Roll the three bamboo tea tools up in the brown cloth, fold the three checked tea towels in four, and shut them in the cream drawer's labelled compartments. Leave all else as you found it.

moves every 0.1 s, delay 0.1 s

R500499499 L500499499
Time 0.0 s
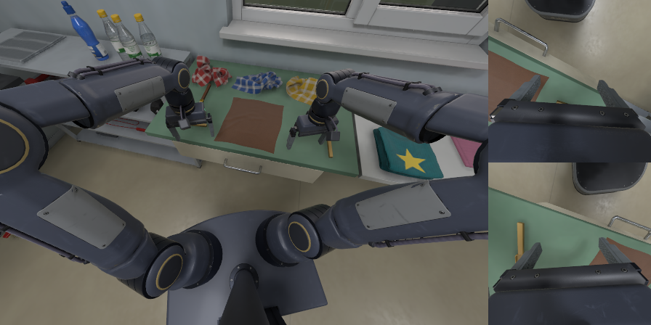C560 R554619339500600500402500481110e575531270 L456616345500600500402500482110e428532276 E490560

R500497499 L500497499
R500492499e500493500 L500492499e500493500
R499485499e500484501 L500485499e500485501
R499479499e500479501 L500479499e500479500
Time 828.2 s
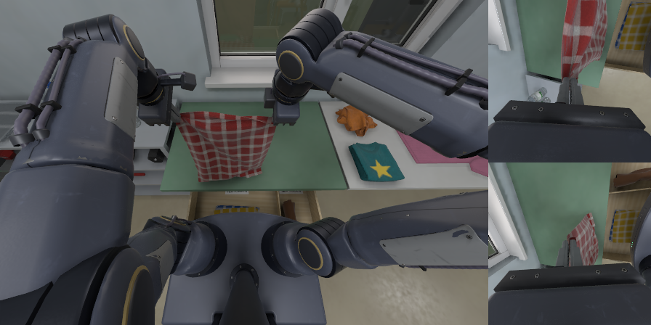C560 R522584338499594535501535406002e578530262 L452584337500593536500536407002e473531241 E500560

R500511516 L500510517
R500512518499500500500 L499512517e490495517
R500513518 L499513518500500500500e488495518
R499514519 L499514519e493497521
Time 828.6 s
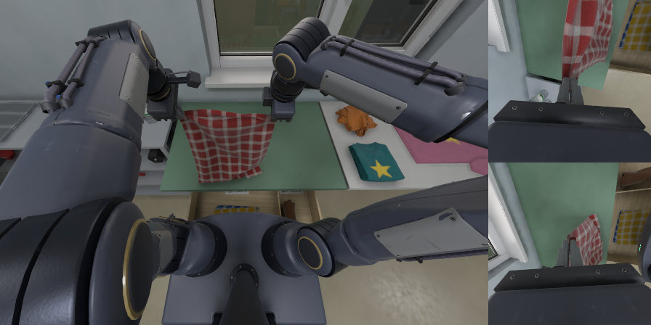C560 R522589345499594535501535406002e576530268 L452589345500594535500535406002e470529249 E500560

R500515519500500499500 L500515519499499500500
R500515519 L500515518
R500516519499500500500 L500517519
R500518519 L500518519500501500500
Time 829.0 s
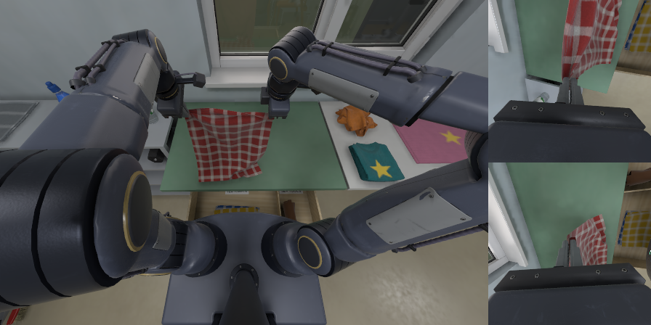C560 R521596354500594534501534406002e574531276 L451596353500594533501533406002e469528258 E500560

R501519519 L499518519
R500519520500500500500 L499519520499500500500
R500519520499500500500 L500519520
R500520520 L500520520
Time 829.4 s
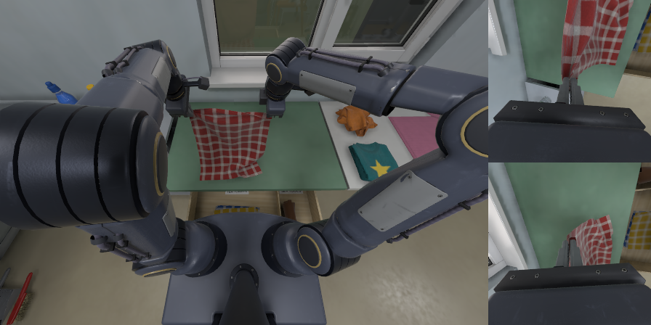C560 R521604363500595533501533405002e571533285 L451604362500595532500532405002e470529270 E500560

R500519519 L500519519500500500500
R500519518499500500500e497510523 L500519519499500500500
R500520520e497512525 L499519520
R500520521499500500500 L499520521499500500500
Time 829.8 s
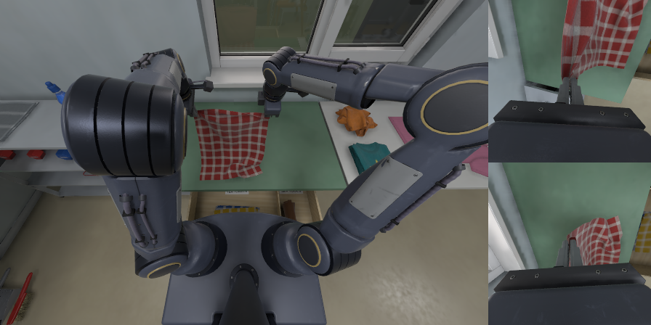C560 R521613372500595531501531405002e569537295 L452613372500595531500531405002e472532282 E500560

R500520521499500500500 L500520521499500500500
R500520522499500500500 L500520522499500500500
R500521523499500500500 L500521522
R500520521499500500500 L499520521499500500500
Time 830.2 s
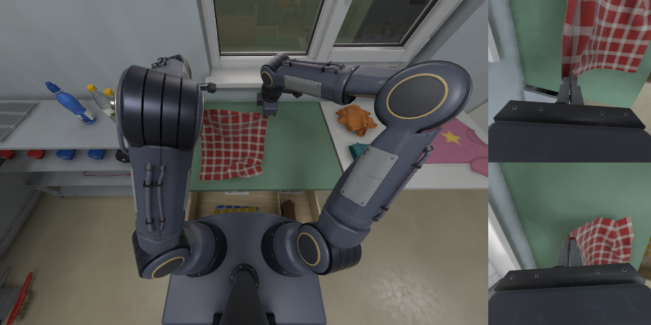C560 R521623382500596529501529404002e567542305 L451623381500596529500529404002e473538294 E500560

R500519519499500500500 L499519519
R500518517 L499518517499500500500
R501516514499500500500 L500516514499500500500
R501514510 L500514510499500500500
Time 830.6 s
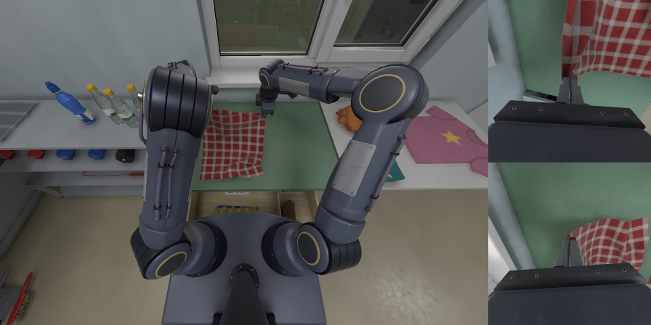C560 R521632390499596527501527404002e564549314 L451632390500596527500527404002e474545305 E500560

R500511506499500500500 L500511506499500500500
R500510503499500499500 L500510503499500500500
R500508502499500499500 L499508502499499500500
R499506501499500500500 L499506501
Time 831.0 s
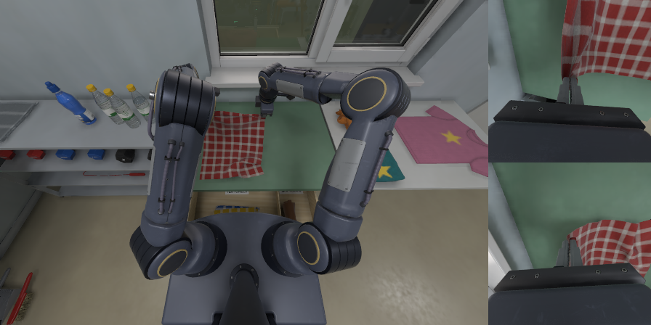C560 R521637394500597525501525403002e563553318 L451637394500597525500525403002e473549310 E500560

R500502500 L500503500499500500500
L500500499
hold
hold
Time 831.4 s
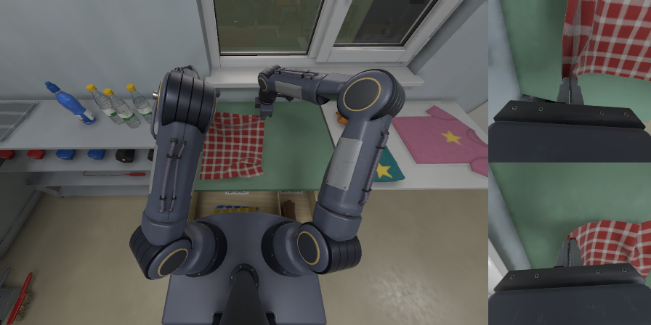C560 R521639395500597524501524403002e562554319 L451639394500597524501524403002e474550312 E500560

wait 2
R500494495 L500494495501500500500
R500488490501500500500 L500488490
R500482485 L500482485501500500500
R500479483502500500500 L499478483502500500500
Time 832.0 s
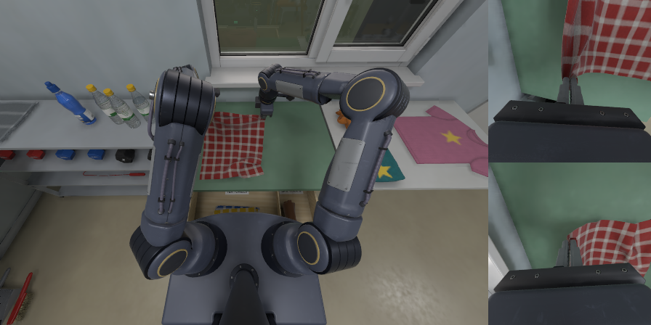C560 R521637393500597525501525403002e563552317 L451637392500597525501525403002e473548309 E500560

R500475480502500500500 L499475480e503484477
R500473478502500500500 L500473478502500501500e503485475
R500472477502500500500 L500472477502500501500e500484472
R500472477502500500500 L499472477502500500500e497484472
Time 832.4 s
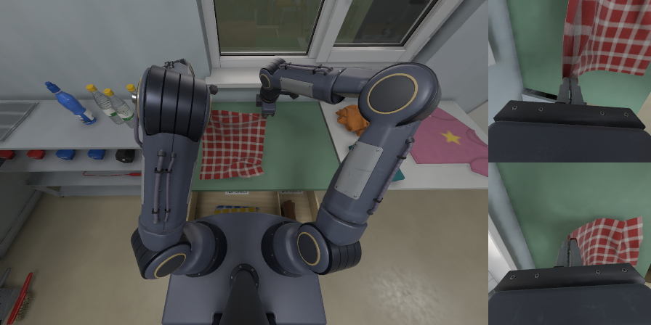C560 R521627385499596528501528404002e566545309 L451627385500596528500528404002e474541299 E500560

R500472477 L499473478502500500500
R500473477501500499500 L500474478
R500475479502500499500 L500475478501499500500
R500476478502500500500 L499475478502499500500
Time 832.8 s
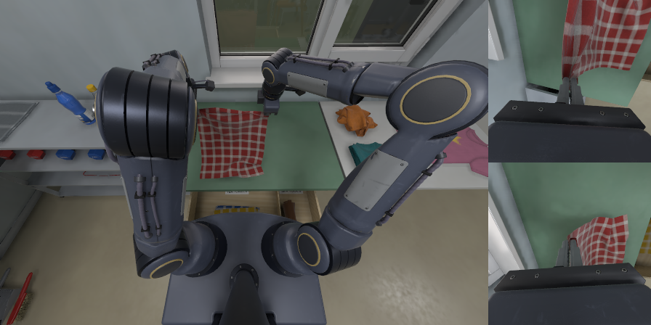C560 R521615376500595530501530405002e568538298 L451615376500595531500531405002e472534286 E500560

R500476477502500500500 L499475477502500500500
R500475477 L500475477
R500475477501500500500 L500476477501500500500
R500475477502500500500 L500475477502500500500
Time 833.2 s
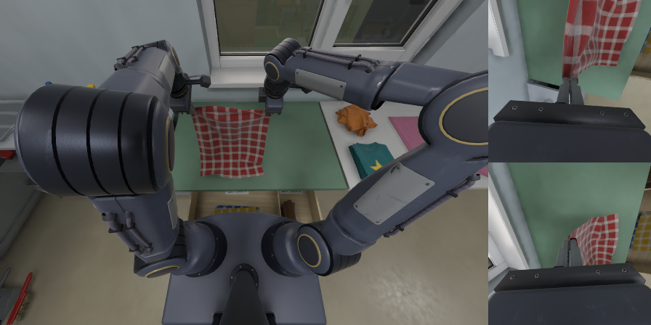C560 R521605366500594533501533406002e571534288 L451604366500594533501533406002e469529273 E500560

R500476476 L500476476
R500476477501500500500 L499477477501500501500
R500478478501500500500 L499478478502500501500
R500479479502500500500 L500479478
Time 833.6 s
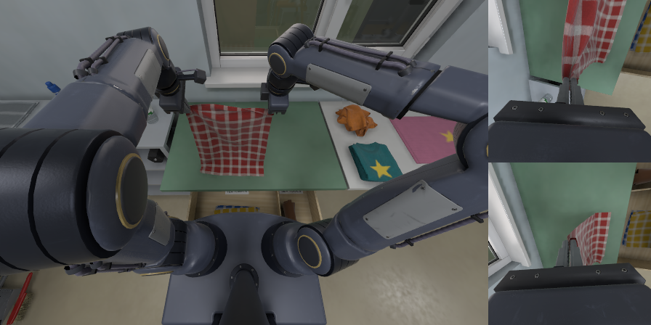C560 R521594357499594535501535406002e573531278 L452594356500594535500535406002e467527260 E500560

R500481480 L500481480501499500500
R500483481501500500500 L500483481
R500485483501500500500 L500485483501500500500
R500485483 L499485483502500500500
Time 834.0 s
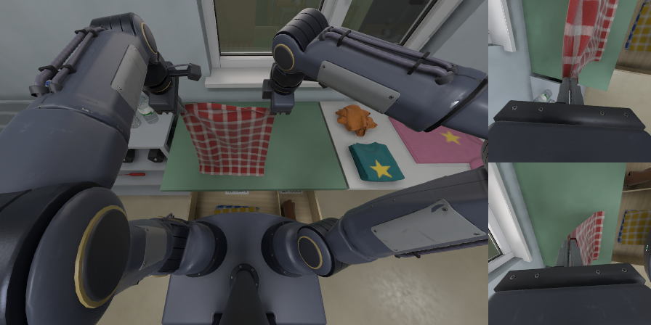C560 R521586348499593537501537407002e576530270 L452586348500593537501537407002e466528249 E500560

R500485483502500500500 L499485483
R500486483 L500486483501500500500
R500486484501500499500 L500487484
R500486484501500499500 L500487484501500500500
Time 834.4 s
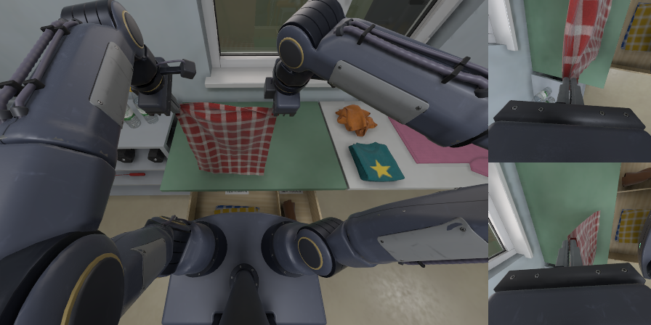C560 R522580341499592539501539408002e577530264 L452580341500592539501539408002e468529241 E500560

R500487485502500500500 L499487485502500500500
R500489486 L499488485
R500489486501500500500 L500490486501500501500e512506490
R500490487 L500491488e518507494
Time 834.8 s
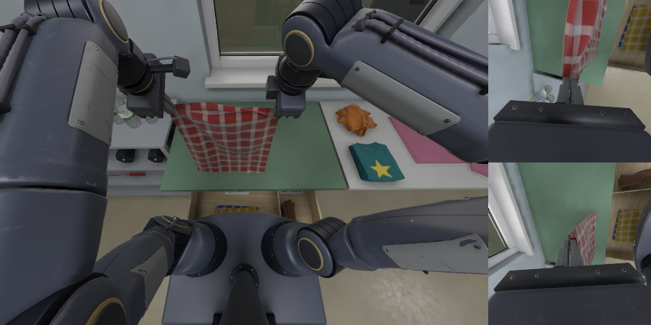C560 R522574335499591541501541409002e579531259 L452574335501591541501541409002e469531235 E500560

R500492489501500500500 L500492489501500500500e513506495
R500494491 L499493491e506504494
R499495493 L499496493e506503496
R499496494501500500500 L499497494e508503498
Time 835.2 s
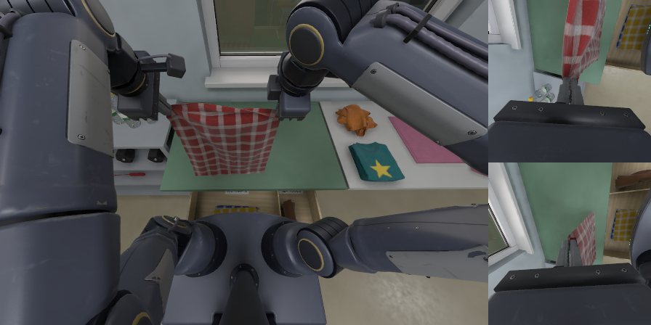C560 R522571331499591541501541409002e580531256 L452571330500591542500542409002e474533232 E500560

R500498495 L499498495
R500500496 L500499496
R500500497 L500500497
R500500498
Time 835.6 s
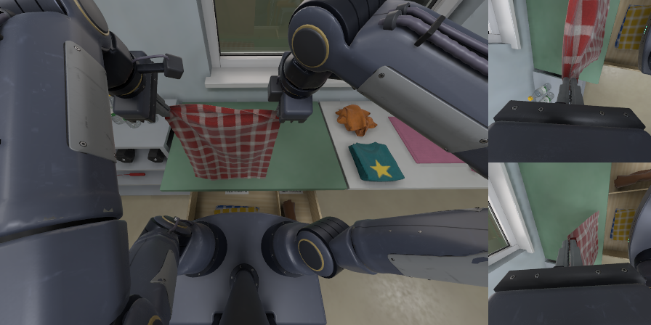C560 R522570329499591542501542409002e581531254 L452570328500591542500542409002e477534232 E500560

R500500498 L499500498
hold
hold
R500499499
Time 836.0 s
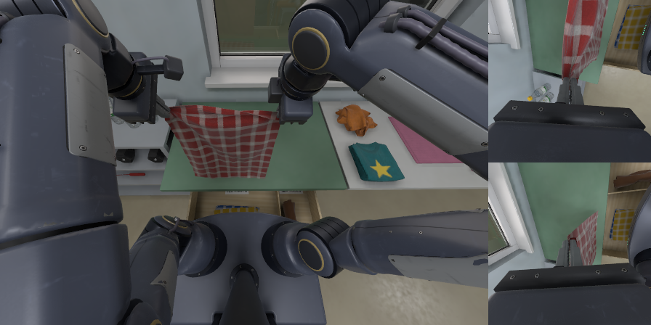C560 R522570328499591542501542409002e581531254 L452570327500591542500542409002e477535231 E500560

hold
hold
hold
hold
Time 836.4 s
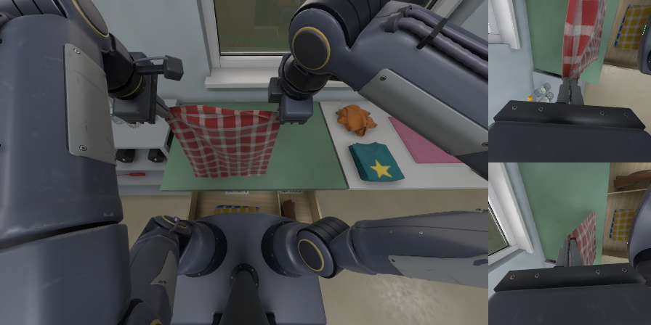C560 R522570328499591542501542409002e581531254 L452570327500591542500542409002e477535231 E500560

hold
hold
hold
hold
